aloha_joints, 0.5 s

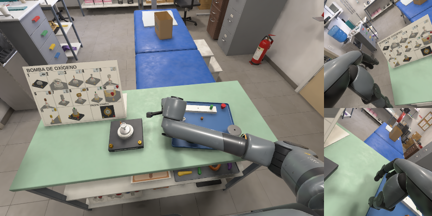R joints 29 39 -58 107 7 -74 74, 563 -90 91, 5 0 -100, 100 -9 5, 25, tips 17 18 124, 26 76 125, 6 44 75, -13 40 67. L joints -23 71 63 142 82 -103 43, 358 422 456, -1 0 -100, -95 -30 1, 96, tips 17 13 122, 29 -106 123, 6 -107 125, -18 -107 121. Torso joints 768. Base. Head -8 50. Camera 126 -11 678, 63 -9 -77, -14 -99 0
[-0.398, 1.235, 1.101, 2.479, 1.433, -1.806, 0.759, 1.00, 0.017, 0.013, 0.122, 0.029, -0.106, 0.123, 0.006, -0.107, 0.125, -0.018, -0.107, 0.121, 0.512, 0.674, -1.005, 1.870, 0.125, -1.297, 1.290, 0.26, 0.017, 0.018, 0.124, 0.026, 0.076, 0.125, 0.006, 0.044, 0.075, -0.013, 0.040, 0.067, 0.768, 0.000, 0.000, 0.000, -0.138, 0.879]

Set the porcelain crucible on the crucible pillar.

[-0.398, 1.235, 1.101, 2.477, 1.432, -1.806, 0.758, 1.00, 0.017, 0.013, 0.122, 0.029, -0.106, 0.123, 0.006, -0.107, 0.125, -0.018, -0.107, 0.121, 0.467, 0.956, -0.931, 1.849, 0.419, -0.924, 0.953, 0.15, 0.017, 0.020, 0.124, 0.026, 0.072, 0.125, 0.006, 0.044, 0.075, -0.013, 0.040, 0.067, 0.768, 0.000, 0.000, 0.000, -0.136, 0.878]
